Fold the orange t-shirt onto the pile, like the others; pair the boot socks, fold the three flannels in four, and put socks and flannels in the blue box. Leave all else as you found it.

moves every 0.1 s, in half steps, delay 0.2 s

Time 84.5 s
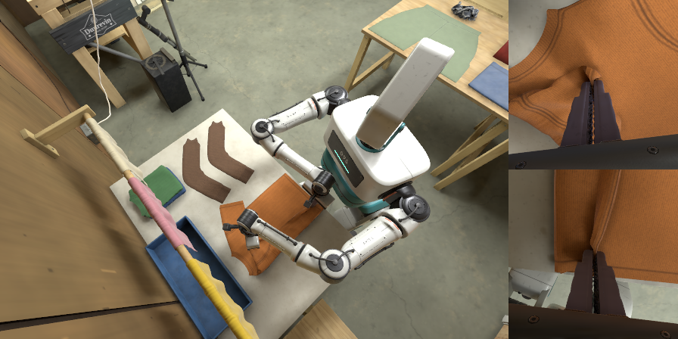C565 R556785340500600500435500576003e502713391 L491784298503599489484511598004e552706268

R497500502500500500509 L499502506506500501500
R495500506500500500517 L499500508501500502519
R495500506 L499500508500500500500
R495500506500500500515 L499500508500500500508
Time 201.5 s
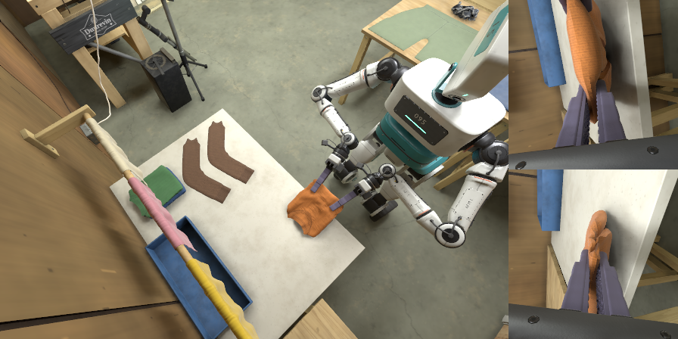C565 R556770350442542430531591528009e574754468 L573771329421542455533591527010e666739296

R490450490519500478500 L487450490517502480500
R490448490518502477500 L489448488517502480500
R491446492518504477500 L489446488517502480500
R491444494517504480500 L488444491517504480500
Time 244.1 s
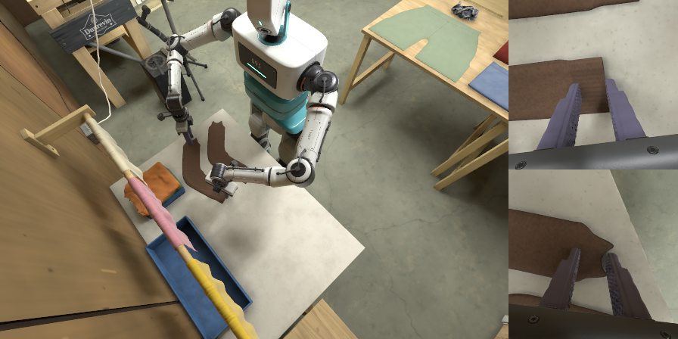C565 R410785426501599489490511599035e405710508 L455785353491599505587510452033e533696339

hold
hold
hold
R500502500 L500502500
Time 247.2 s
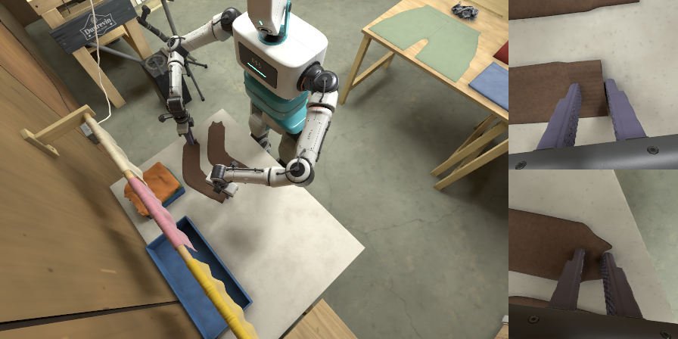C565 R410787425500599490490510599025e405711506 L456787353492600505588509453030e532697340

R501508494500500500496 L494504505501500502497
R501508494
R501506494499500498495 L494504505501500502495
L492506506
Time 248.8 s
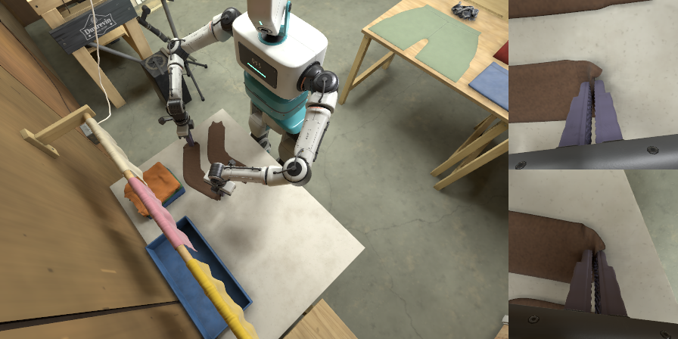C565 R410787422500599490490510599005e405712504 L453787355491599505588511453006e530697340

L500504500
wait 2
R500502500 L502500499
R501496502 L503492500
R505482504 L505480504
R508470507 L506468505
R509466508 L509466508
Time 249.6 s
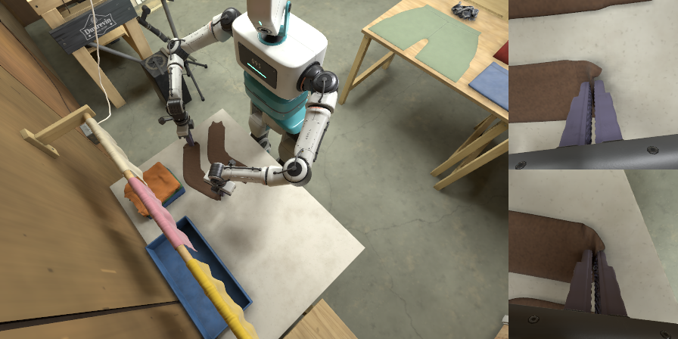C565 R410787422501599490490510599005e405711504 L453787355491599505588510453005e530697340

R510466507 L510468510
R512468509502502499500 L512468509500502500500
R511470512 L512470509
R515470514500502500500 L514470512502502499500
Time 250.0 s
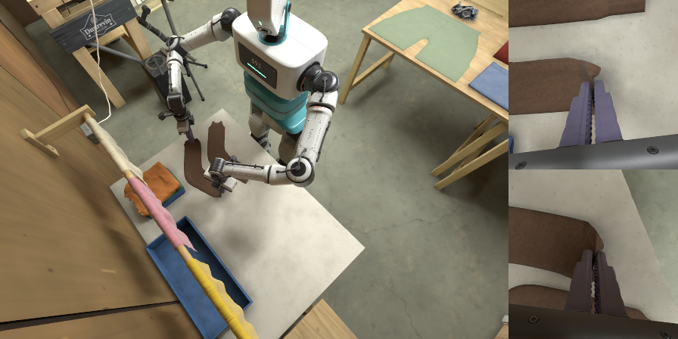C565 R412780424501599490490510599005e404709506 L455780356491599505588510453005e533694339

R518468514500502500500 L514468512502504499500
R518468514500504500500 L515468514500504500500
R519472516 L516472515
R520476517500502500500 L518474514500502500500
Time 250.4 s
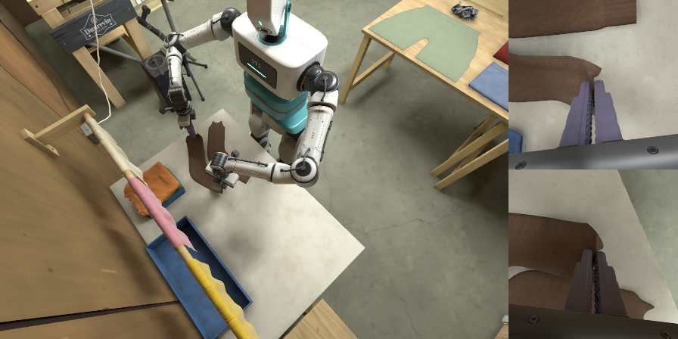C565 R415774426501599490492510599005e403707508 L457773358491599506587511452005e535691337

R522478519502502499500 L519478516502504499500
R524482519502504499500 L520484517
R526488521 L520490517500502500500e512490496
R527494522 L522494519e512490496
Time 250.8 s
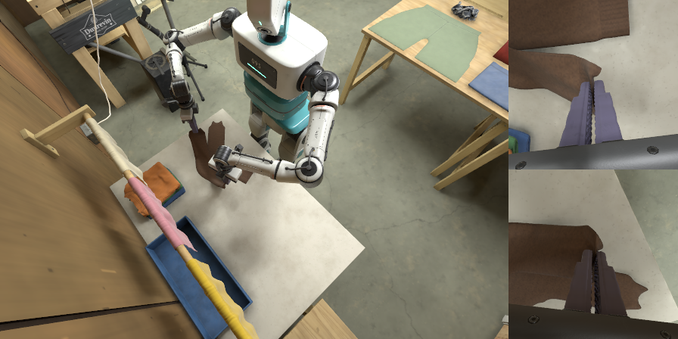C565 R420767430500599490494510599005e403705510 L462767362491599506585511449005e539688336

R528498524 L523498520
R531502525 L524500522
R532502526 L527502522502502499500
R532504526 L527504522
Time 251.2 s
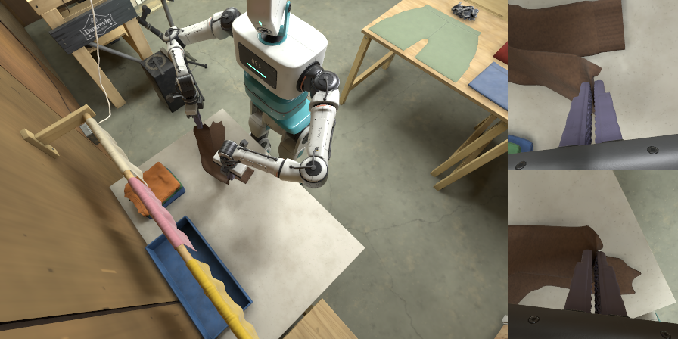C565 R425765435500599490495510599005e403704513 L466765366491599506585511448005e542687335

R528504524 L523506520
R520504517 L516504515
R513504510 L510502510
L505502504
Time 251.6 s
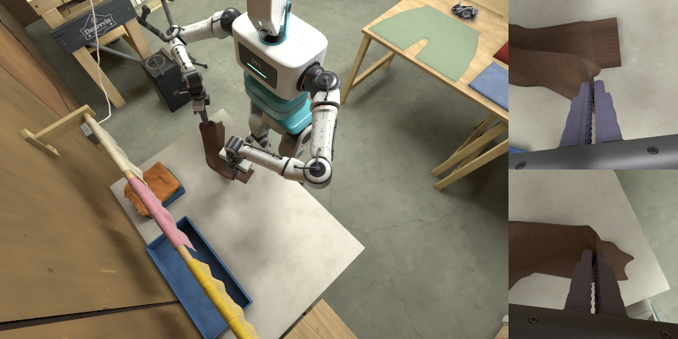C565 R433766441500599490495510599005e404705517 L472766371491599506584511448005e545687334

hold
R500500500
hold
hold
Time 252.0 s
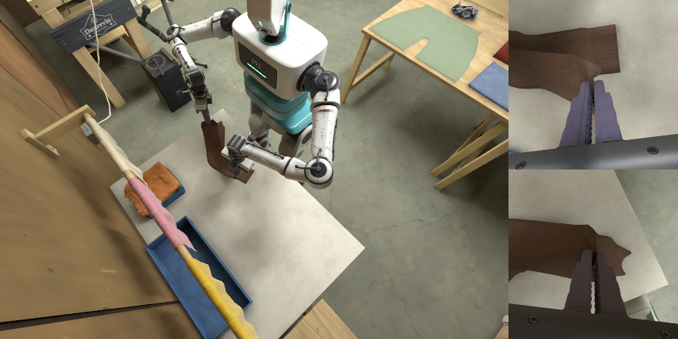C565 R434766442500600490495510599005e404705518 L473766372491599506585511448005e546688334

R501502502 L501502502
R504506505 L504506505
R508510507 L509512508
R512514509 L510516510
R513518510499502498500 L511518512500498500500
R513518510 L511518512
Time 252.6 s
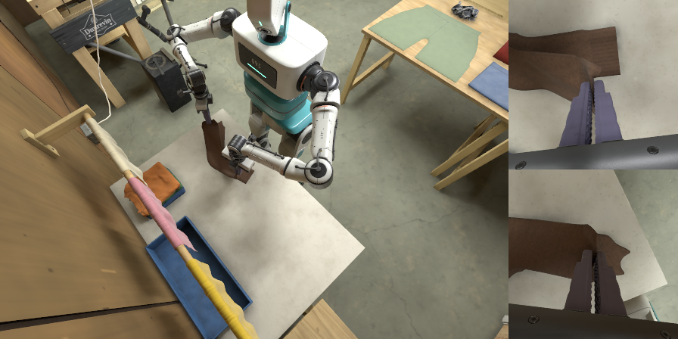C565 R435767443500600490495510599005e405705518 L474767373491599506585511448005e546688334

R510518510498500501500 L510518510
R510518510 L509518508
R509520508 L509520508497500500500
R509520508 L509520508
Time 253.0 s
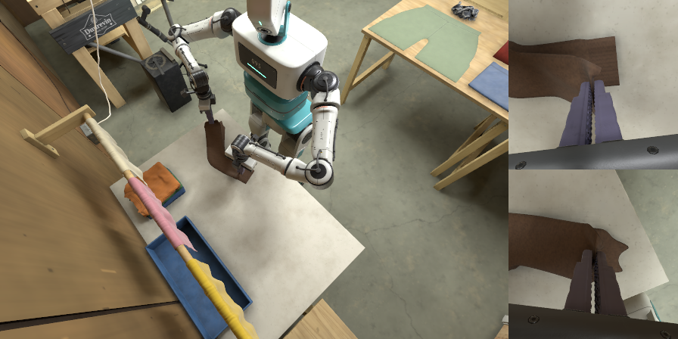C565 R437771445501599489496511599005e406707521 L476771375491599506585511448005e547690335

R509520508 L508520507500500500500
R508520507 L508520507
R506522505 L509522506
R506522505 L506522505
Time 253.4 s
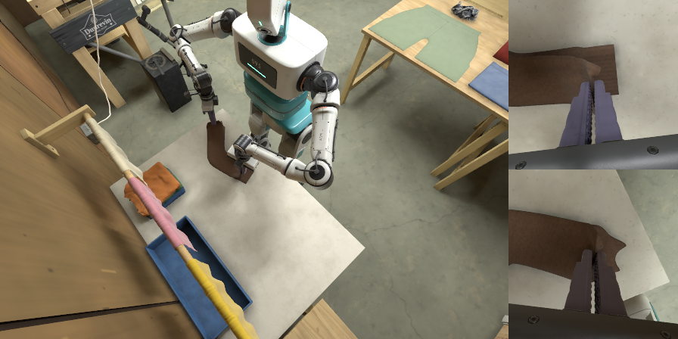C565 R440776447500599489496511599005e407708522 L478776377491599505585510448005e547693335

R505520504 L505520504
R505516504 L504516505
R504512502 L502512503
R501508502 L501508502
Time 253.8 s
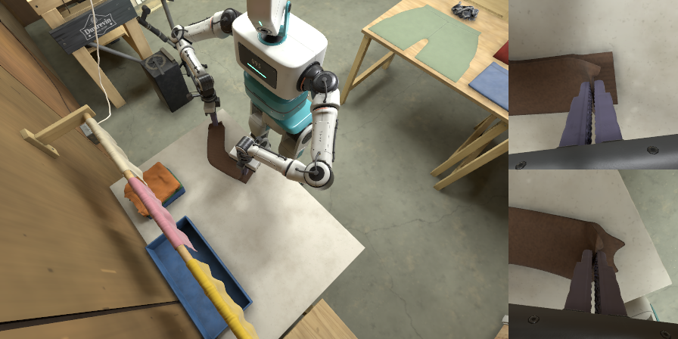C565 R441780448500599489496511599005e408710523 L480780378491599505585510448005e547695336

hold
hold
hold
L502500499
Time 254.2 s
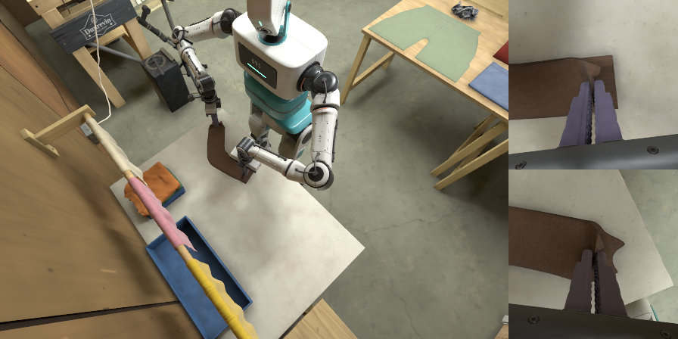C565 R441782449500599489496511599005e409710523 L480782379491599505585510448005e547696336

R501500502500500500507 L503500498500500500507
R500500507 L505500496
R500500510500500500517 L508500497500500500516
R499500508 L509500496
R500500507500500500508 L508500494500500500526
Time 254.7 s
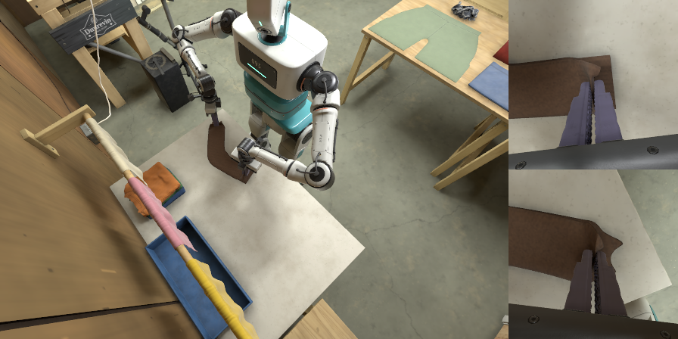C565 R441782450500599489496511599015e409710524 L481782378491599505585510448005e548696336

R499500508 L508498494
R500500510500500500507 L508498497500500500506
R500498507 L508500497
R500498507503500500503 L506500495500500500503
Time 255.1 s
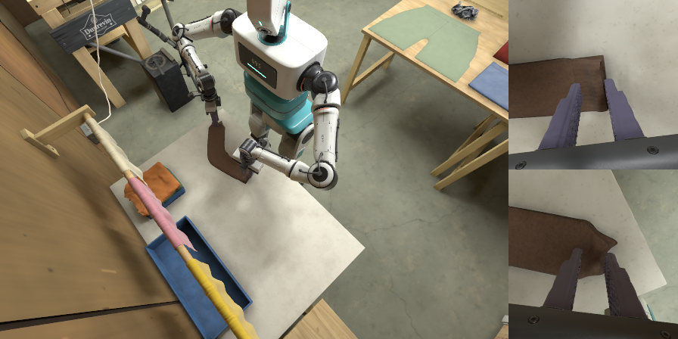C565 R441782451500599489496511599037e409709526 L483782377491599505585510449037e550695335

L505500496
R500500503500500500500
hold
hold
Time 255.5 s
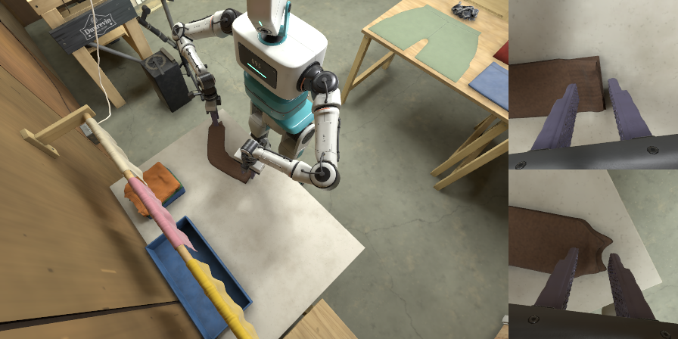C565 R441782453500600490496510599040e409708527 L484782377491599505585510449040e552695335

hold
R499500498 L500488497
L501474494e502480496
R499500496 L499452488
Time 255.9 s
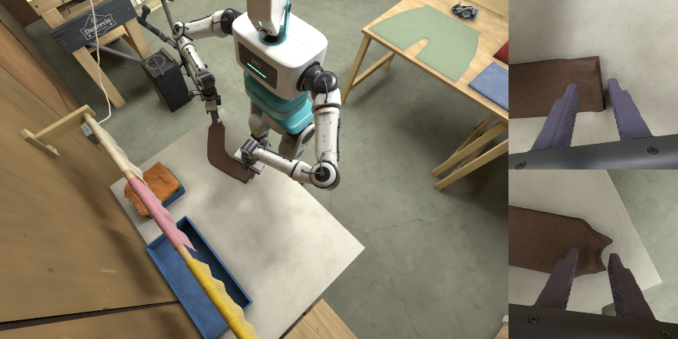C565 R441782453500599490496510599040e409708527 L484782377491599505585510449040e552695335

R501502494 L497434480
R501502494 L498432474500494503500
R501500494500500500503 L499438468498488504500
R500500493 L499442466496486505500
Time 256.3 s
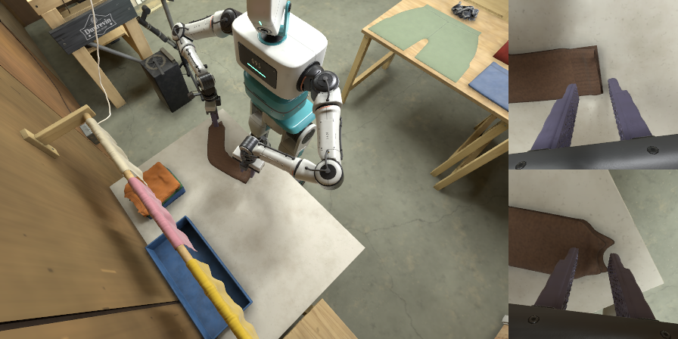C565 R441782452500599490496510599040e409709527 L484770373490599505585511449040e554689334

R501500494 L499444461495484506500
R500502497 L498444457495484506500
R500502497 L500446453494484505497
L501448447495482506497
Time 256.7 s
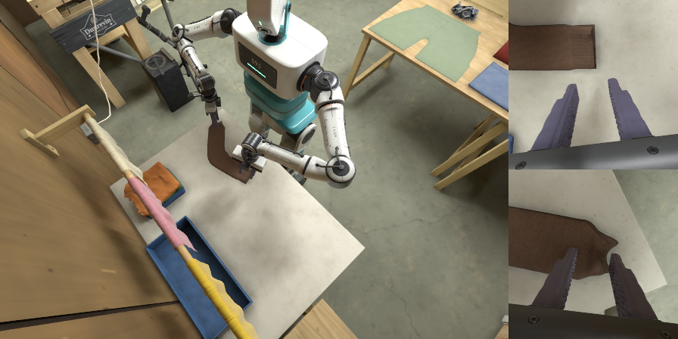C565 R441782451500599490496510599043e409709525 L484757365485599501590514459040e560683333

R499502498 L500450443495482506500
L500452440495484506500
R500502500 L501454437494484505500
R500504500 L500456433495482506500
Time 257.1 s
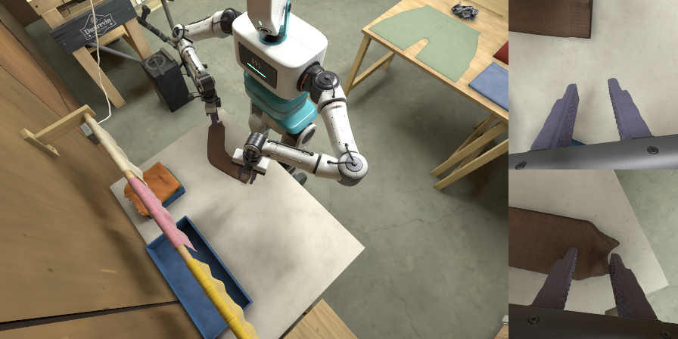C565 R441783450500599490496510599043e409710525 L484747355481598496594516469040e567679334

R500506500 L501460427495484506500e522482506
L501462422495484506500
R500504500 L500464420495482506500
R500506500 L501468414494482505500
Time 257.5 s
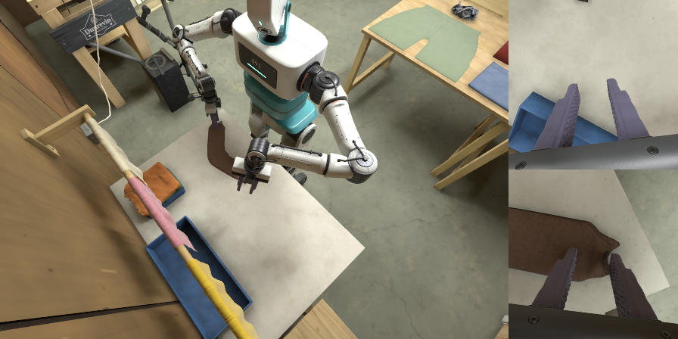C565 R441783450500599490496510599043e409710525 L484737340478597489596520480037e573675335

R501506502 L500472410492484506500
R500504500 L501478417495486506500
R500504500 L502484426496488505500
R500504500 L502490446495490504500
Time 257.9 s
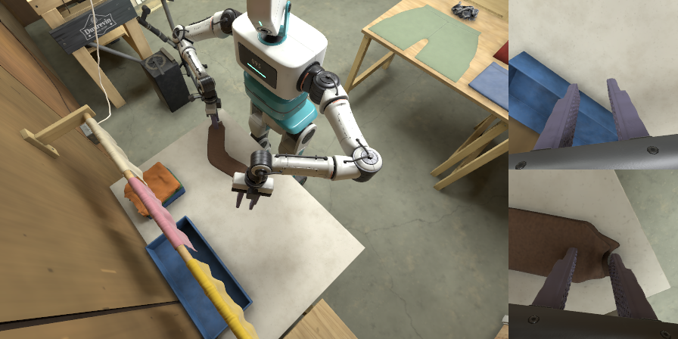C565 R441785450500599490496510599043e409710525 L484730319475595482597524493037e575674335

L501494467497494502500
L499498486
L499500496
hold
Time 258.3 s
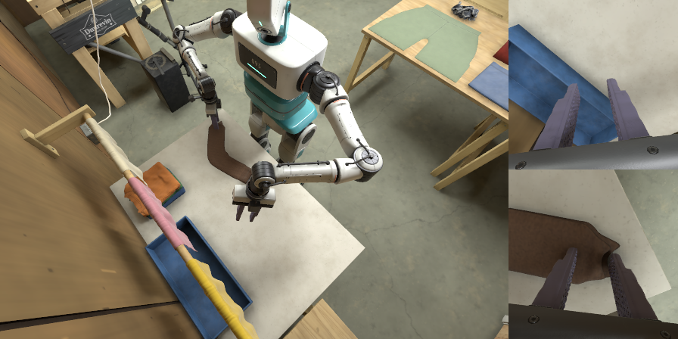C565 R441785450500599490496510599043e409711525 L484728309474594479597526498037e576674335

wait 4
L498500501
hold
hold
hold
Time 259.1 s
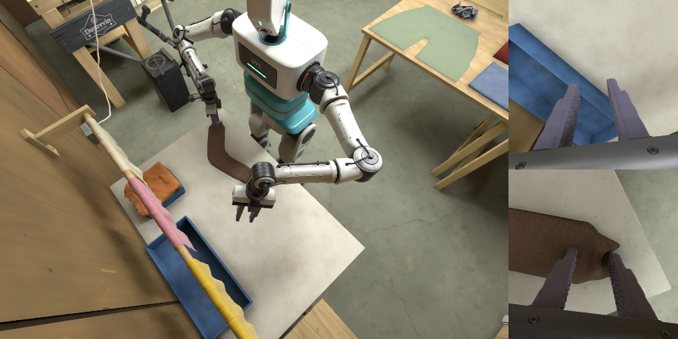C565 R441785450500599490496510599043e409711525 L484728309474594478596526498037e575674335

R502502499
R502504499
R500506500
R500506500
R500506500
R500506500
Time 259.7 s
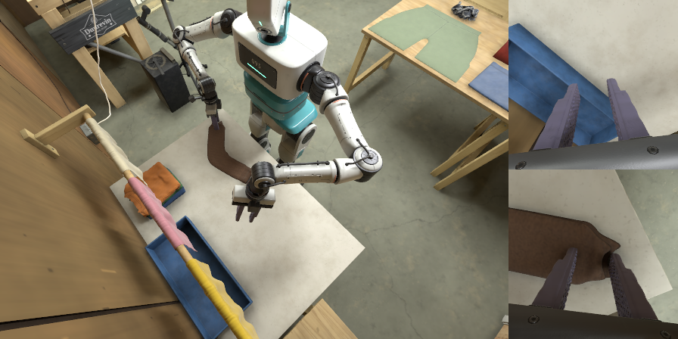C565 R441786450500599490496510599043e409711525 L484728309474594478596526498037e575674335

R500506500
hold
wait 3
L500500500
hold
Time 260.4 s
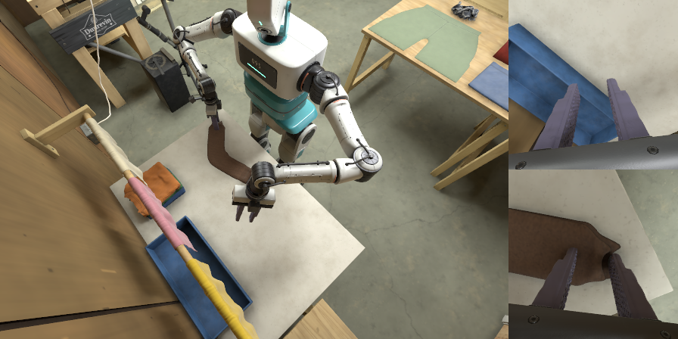C565 R441787450500599490496510599043e410711525 L484728309474594478596526498037e575674335

hold
R500506497499500498496
R500504497
R499504496500500500491
R501504494
R501504494497500500486
R499504496
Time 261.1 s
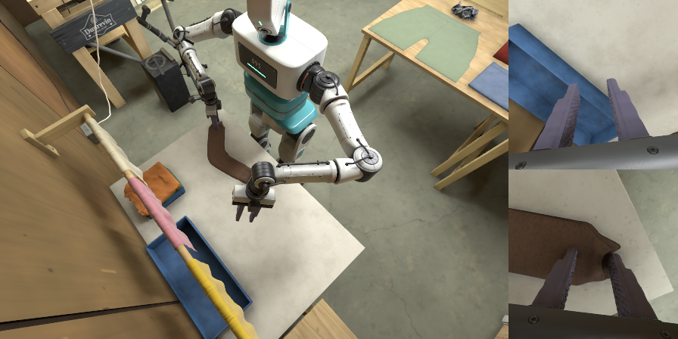C565 R441787450500600490496510599043e409712524 L484728309474594478596526498037e575674335

R499504496500500500495
R499504496
R499504496500500500495
R499504496
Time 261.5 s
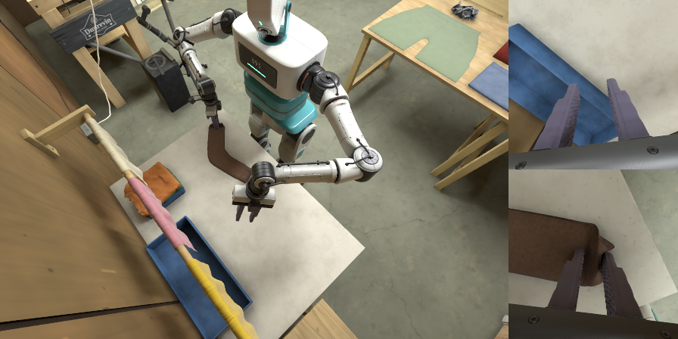C565 R441787449500599490496510599025e410712523 L484728309474594478596526498037e575674335

R500504497500500500495
R501504494
R499506496500500500495
R499504496
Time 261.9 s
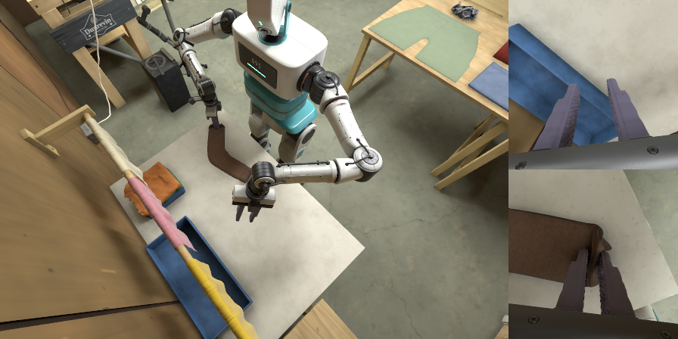C565 R441787448500599489496511599015e409712523 L484728309474594478596526498037e575674335

R500504497500500500497
R499506496
R499504496
R499504496
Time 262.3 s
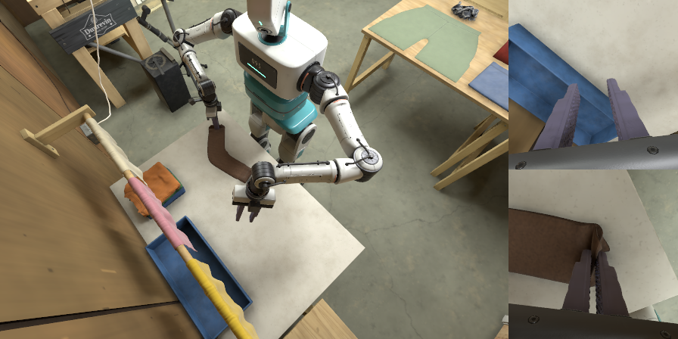C565 R442787447500599489496511599007e409713522 L484728309474594478596526498037e575674335

hold
R499506498
hold
hold
hold
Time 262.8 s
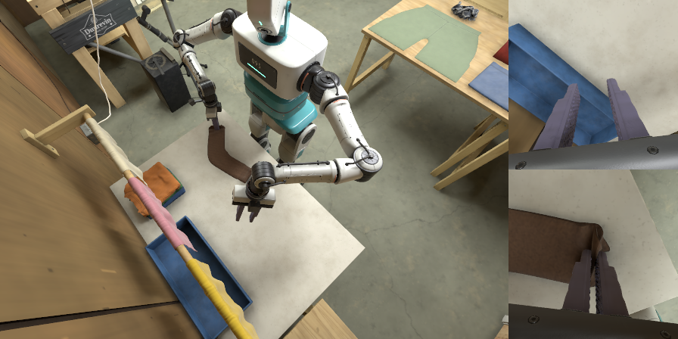C565 R442787446500599489496511599007e409713521 L484728309474594478596526498037e575674335

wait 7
R500498497500498500500
R504492492503496500500
R508480484503494500500
R510468477503492500500
R512462476504490502500
R514462475504488502500
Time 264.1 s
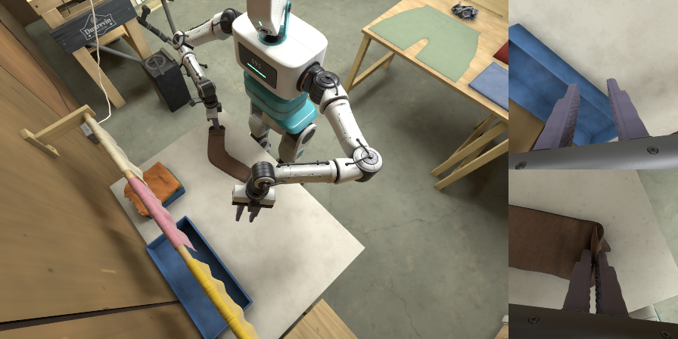C565 R442785445501600490494510599007e409714518 L484728309474594478596526498037e575674335

R514462475501488502500
R512464473501490502500
R514464472503490500500
R514466472503488500500
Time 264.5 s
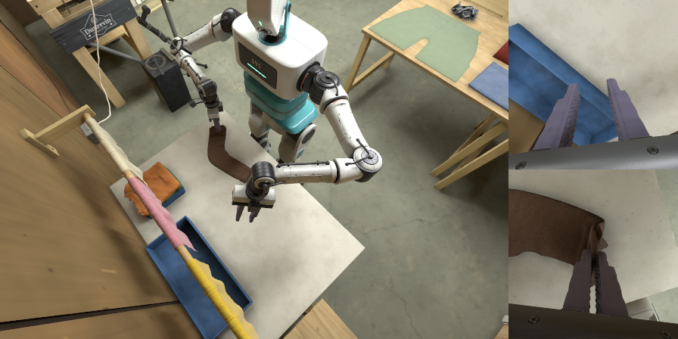C565 R445776439500600492485508599007e407714508 L484728309474594478596526498037e575674335

R514466472503488500500
R515466474503488500500
R517466472501488502500
R517468470501488502500e497480445
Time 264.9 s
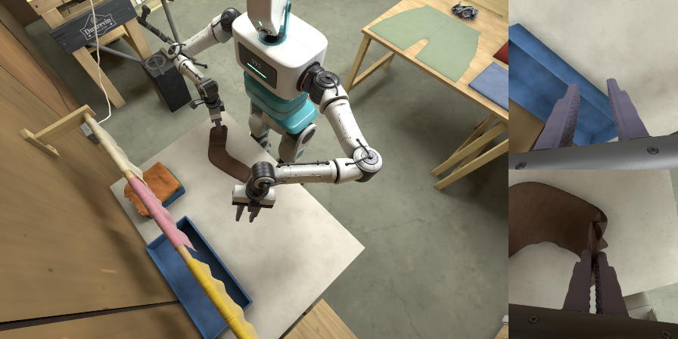C565 R448768433500600494476505597007e406714497 L484728309474594478596526498037e575674335

R516470468504486502500e490462440
R514472472504488502500e492460446
R510482483e496474468
R504494495500498500500e498492491
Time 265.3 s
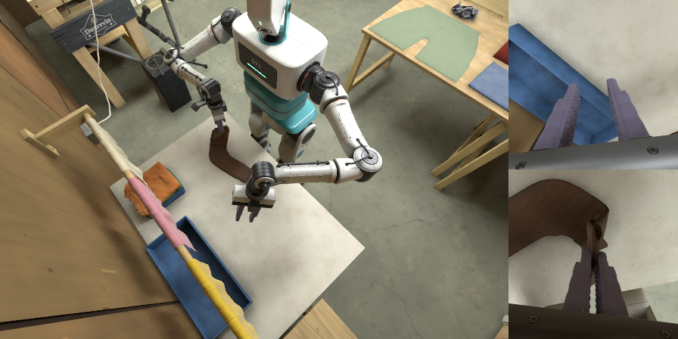C565 R452762427499600496468504595007e405709485 L484728309474594478596526498037e575674335

hold
hold
hold
hold
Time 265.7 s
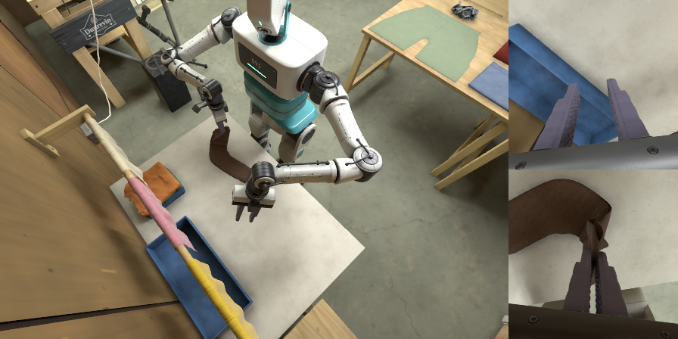C565 R453759424498600497464502593007e405706481 L484728309474594478596526498037e575674335

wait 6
R509486486500494500500e498480477
R517472470500486500500e498458454
R521470464501484502500e503448443
R521476464504484502500e507454445
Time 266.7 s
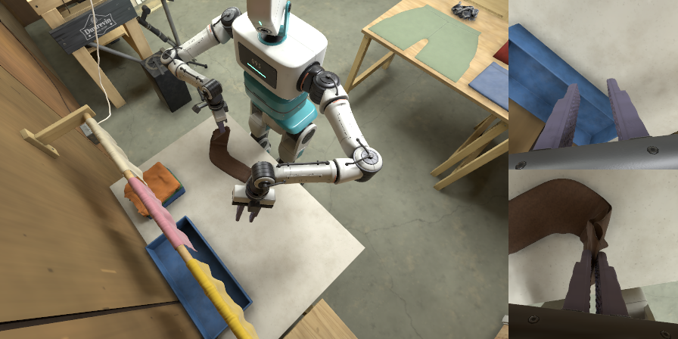C565 R454758423499600497463502593007e404704479 L484728309474594478596526498037e575674335

R520484463504484502500e513470448
R520490460503484500500
R522500459503482500500
R523508460502482503500
